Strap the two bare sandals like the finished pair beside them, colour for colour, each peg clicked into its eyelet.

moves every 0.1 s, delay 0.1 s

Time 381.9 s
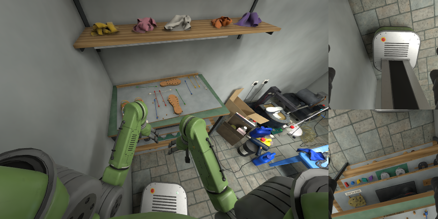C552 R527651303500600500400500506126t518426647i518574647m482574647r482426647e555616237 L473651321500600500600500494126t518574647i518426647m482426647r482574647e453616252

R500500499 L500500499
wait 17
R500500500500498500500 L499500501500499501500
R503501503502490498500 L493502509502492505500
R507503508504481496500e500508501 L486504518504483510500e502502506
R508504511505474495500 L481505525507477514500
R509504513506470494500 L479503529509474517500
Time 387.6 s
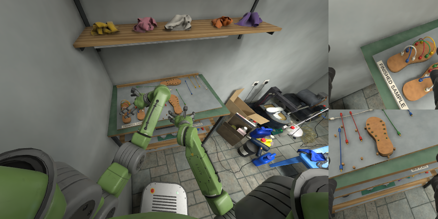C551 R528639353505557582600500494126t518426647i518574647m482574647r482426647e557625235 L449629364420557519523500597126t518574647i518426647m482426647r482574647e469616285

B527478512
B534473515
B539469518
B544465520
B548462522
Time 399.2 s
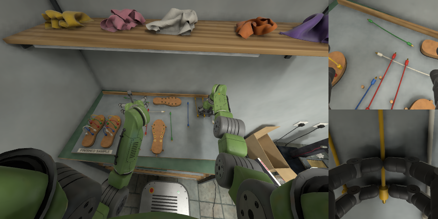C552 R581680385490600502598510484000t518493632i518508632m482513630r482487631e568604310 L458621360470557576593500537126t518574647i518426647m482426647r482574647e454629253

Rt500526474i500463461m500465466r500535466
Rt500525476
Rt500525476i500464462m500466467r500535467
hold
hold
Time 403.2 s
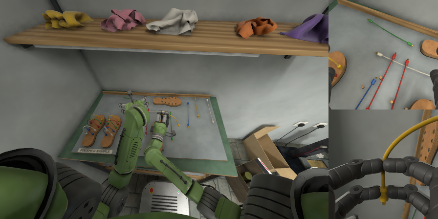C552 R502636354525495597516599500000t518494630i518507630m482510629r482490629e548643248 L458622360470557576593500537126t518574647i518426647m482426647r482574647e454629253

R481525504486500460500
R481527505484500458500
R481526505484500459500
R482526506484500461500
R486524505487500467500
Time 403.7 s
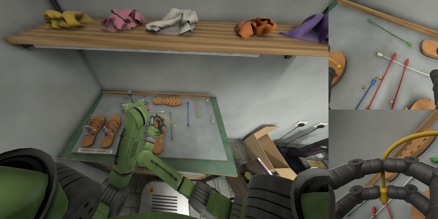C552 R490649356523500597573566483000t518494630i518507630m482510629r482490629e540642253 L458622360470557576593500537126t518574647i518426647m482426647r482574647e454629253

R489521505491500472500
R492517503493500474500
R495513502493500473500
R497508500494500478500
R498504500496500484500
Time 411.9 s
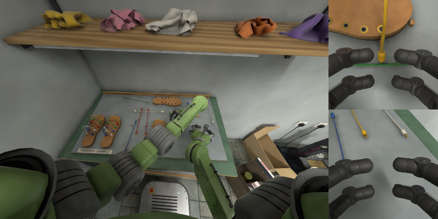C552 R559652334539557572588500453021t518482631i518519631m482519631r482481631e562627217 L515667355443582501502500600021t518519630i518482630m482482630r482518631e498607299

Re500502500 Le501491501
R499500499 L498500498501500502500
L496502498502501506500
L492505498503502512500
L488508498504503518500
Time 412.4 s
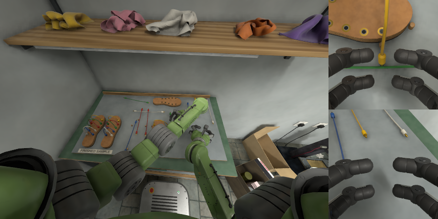C552 R559653334539557572588500453021t518482631i518519631m482519631r482481631e562629217 L514668355438578503503499600021t518519630i518482630m482482630r482519631e499605299

L485511497504503518500e512505500
Re499498500 L484512498503502512500
L486510499502501506500
L489505500
L493504499t500494500i500505500m500505500r500495500
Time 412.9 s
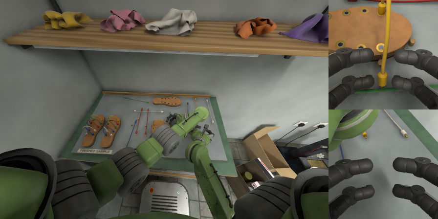C552 R559653334539557572588500453021t518482631i518519631m482519631r482481631e562627217 L507673355422563509507495600021t518519630i518482630m482482630r482519631e503607299

hold
Li500505500m500505500r500495500
Lt500497500i500505500m500505500r500495500
Lt500498500i500505500m500505500r500495500
Lt500497500i500505500m500502500r500498500
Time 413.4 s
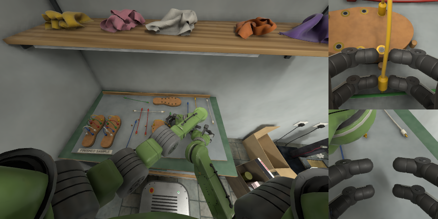C552 R559653334539557572588500453021t518482631i518519631m482519631r482481631e562627217 L506674355423563509507495600009t518513630i518488631m482487631r482513631e502608299

Lt500497500i500505500m500500499r500500499
Lt500496500i500505500
Lt500496500i500505500m500500499r500500499
Lt500496500i500506500
Lt500499499i500502499m500501500r500498500
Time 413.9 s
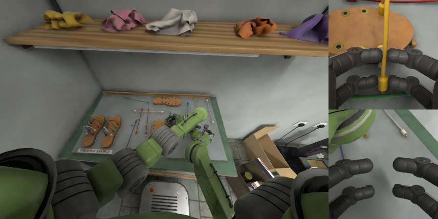C552 R559653334539557572588500453021t518482631i518519631m482519631r482481631e562627217 L506674355423563509507495600002t518510632i518492632m482487631r482513631e502608299

Lt500489492i500518487m500517490r500483490
Lt500479482i500530471m500530476r500470476
Lt500473475i500536460m500536465r500464464
Lt500474477i500536462m500534467r500465466
Lt500476480i500536465m500533470r500465467
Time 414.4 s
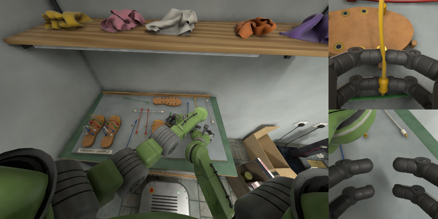C552 R559653334539557572588500453021t518482631i518519631m482519631r482481631e562627217 L506673355423563509507495600000t518507628i518493628m482491627r482511629e502608299

Lt500477482i500536467m500533472r500465468
hold
hold
R507495495502504498500e501502499 Li500535468
R517491491504509496500e502507498
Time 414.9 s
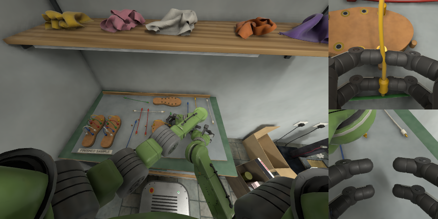C552 R559653334539557572588500452021t518482631i518519631m482519631r482481631e562627217 L506673355423563509507495600000t518507627i518494628m482491627r482511629e502608299

R531485484506517492500 Le501497501
R543479479507523490500
R553476476506527489500
R558477478503529489500
R557479487496528492500
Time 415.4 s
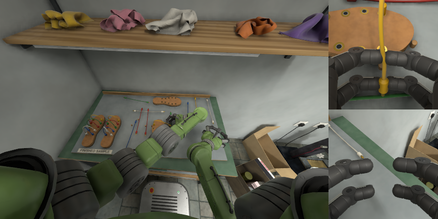C552 R581643324569543558566494425021t518482631i518519631m482519631r482481631e562628216 L506673355423563509507495600000t518507627i518494628m482491627r482511629e502607299

R552481498488524498500
R541483514481517507500
R529482528478509516500
R514478541480500524500
R501473547486493530500
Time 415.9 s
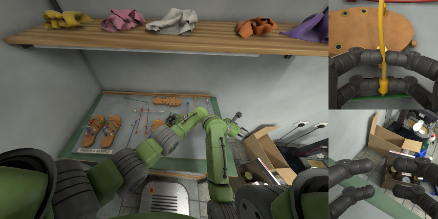C552 R603635329577561521543475413021t518482631i518519631m482519631r482481631e551627240 L506673355423563509507495600000t518507627i518494627m482491627r482511629e502607299

R491468546494489532500
R487466541500488530500
R488472530504490523500
R491480519504493515500
R494490508503496508500
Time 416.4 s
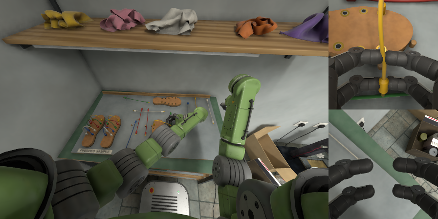C552 R598622349536590526565495424021t518482631i518519631m482519631r482481631e558609270 L506673355423563509507495600000t518507627i518494627m482491627r482511629e502607299

Re506513515
Re504516513
hold
L499499499500501501500
R499499500 L499494499501504502500e498506493
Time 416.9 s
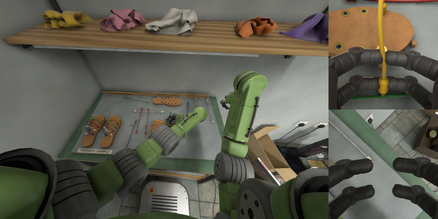C552 R597620351532591528567500426021t518482631i518519631m482519631r482481631e559607272 L506673355423563509507495600000t518507627i518494627m482491627r482511629e502607299

L498488498503509504500
L497482496506516507500
L496477494507521510500
L495476493508524513500
L494479493509525514500
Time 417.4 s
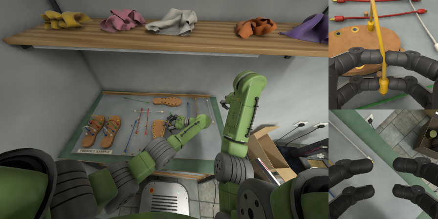C552 R597621351532591528567500426021t518482631i518519631m482519631r482481631e559607272 L505665354422553533532489594000t518507627i518494627m482491627r482511629e497612288

L493485493510526516500
L493489494510527517500
L492495495511527518500
L492499496511526518500
L492503498510523517500
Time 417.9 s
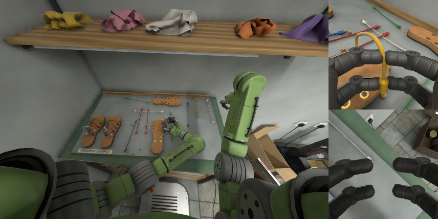C552 R597621351532591528567500426021t518482631i518519631m482519631r482481631e559607272 L502659353436523574574491567000t518507627i518494627m482491627r482511629e481624269

L492505502509519514500
L492506507506513510500
L492506511504507506500
L493505510
L495505506
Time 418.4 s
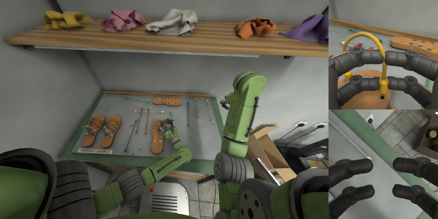C552 R597621351532591528567500426021t518482631i518519631m482519631r482481631e560608273 L499661357454504589589500546000t517506627i518494628m482491627r482511629e469630261

L497503502500501500500
hold
hold
hold
L499501499
L499503499
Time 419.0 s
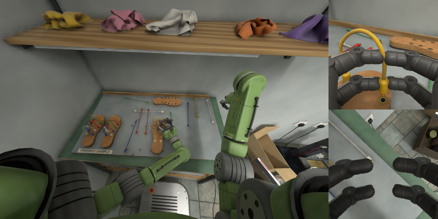C552 R597621351532591528567500426021t518482631i518519631m482519631r482481631e559608273 L498662358455503589589500545000t517506627i518494628m482491627r482511629e468631261

L499505500501499499500
L499507500
L499508499
L499509499
L499510499
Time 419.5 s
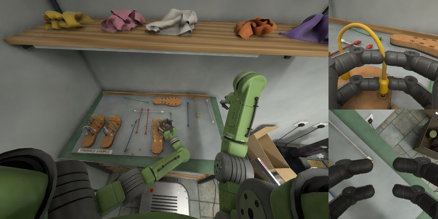C552 R597621351532591528567500426021t518482631i518519631m482519631r482481631e559608273 L498665358454503589589499546000t517506627i518494628m482491627r482511629e469632262

L499511499
L499509499
L498509499i500533469
hold
hold
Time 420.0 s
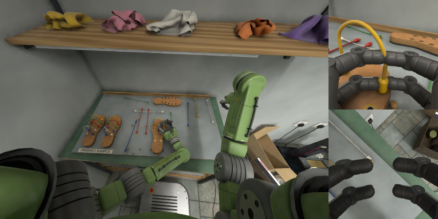C551 R597621352532591528567500426021t518482631i518519631m482519631r482481631e560608274 L499667359454503589589499546000t517505627i518496627m482490627r482511629e470632264

hold
hold
L498506499
hold
hold
hold
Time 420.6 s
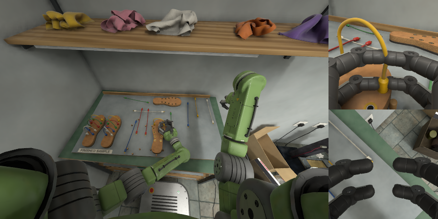C551 R597621352532591528567500426021t518482631i518519631m482519631r482481631e559608273 L499668359454503589589498546000t517506627i518496627m482490627r482511629e470632264

L498504499i500532469m500533472r500466469
L498502499t501484488i500524480m500526482r500473479
L498501499t501499498i500504496m500508496r500491494
L498499498t501511502i500488502m500493503r500506501
Lt500513503i500484503m500491504r500508502
L499498497t500513503i500482504m500489503r500508501
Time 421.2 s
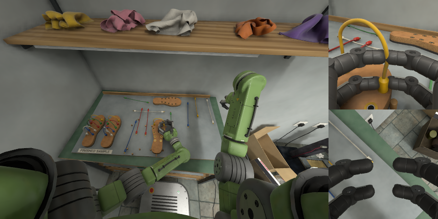C552 R597621352532591528567500426021t518482631i518519631m482519631r482481631e559608273 L499667358454504589589499546000t518508628i518495627m482489628r482513629e470632263

L502496492i500491502m500493502r500506501
R498500498500501501500 L506492486t500501500i500498500m500498500r500502500
R495503500501506503500e500505505 L508484482i500501500m500501500r500499500
R490506503502512505500e499509509 L509476482
R479512507504521508500 L505466491
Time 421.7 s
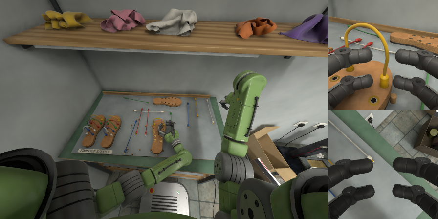C552 R596621351531591527564501423021t518482631i518519631m482519631r482481631e559608273 L501664353454503589589499546023t518520631i518481630m482480631r482520630e469631261

R469517510505529512500 L499459504
R463520512505533513500 L491455519501499499500
R459521514505533513500e491505512 L486453530
R455523515504533512500e489502511 L482453536501500499500e499493504
R452525516504534512500e487502512 L480454537501500499500e498488508
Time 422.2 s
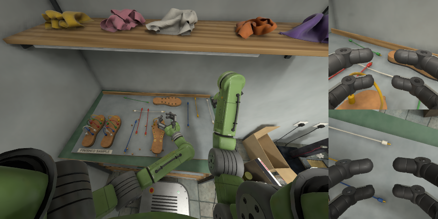C552 R581630357525595521519516403021t518482631i518519631m482519631r482481631e556612279 L500643358454504589589498546022t518519630i518481630m482481631r482518630e466627260

R449526516503535512500e487506516 L477458537501500499500
R448526517503535512500e486507517 L475460537501500498500
R447528517502534511500e485508519 L471464538500500498500e499490512
R447527518502534510500 L468464539499500497500
R446528518501535509500 L463468540495500495500
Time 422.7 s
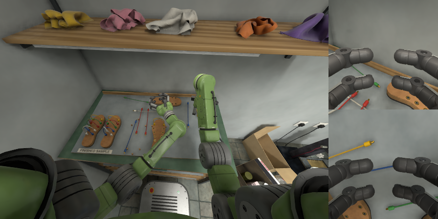C552 R555644366516598513457518412021t518482631i518519631m482519631r482481631e549614287 L488622378453504588588495547022t518519630i518481630m482481631r482518630e465621265

R447529518500536509500e489507515 L460473540491499493500e500488523
R449529517500535508500e491499511 L456479539487498491500e500485529
R452530516499535508500e491496509 L453485537483497488500e499483536
R454529516498536507500e491496510 L450492533479497486500e496477540
R458529515498535507500 L448500529477497486500
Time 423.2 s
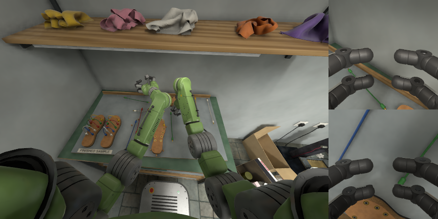C552 R528659374507600505411508455021t518482631i518519631m482519631r482481631e540614298 L466610398452526584586492551022t518519630i518481630m482481631r482518630e465613277

R468523512498528505500 L446510523476496485500
R480515508499519504500 L445519516475495484500
R491507503500510503500 L448529506475495484500
L453534497476495485500
L460539488478496487500
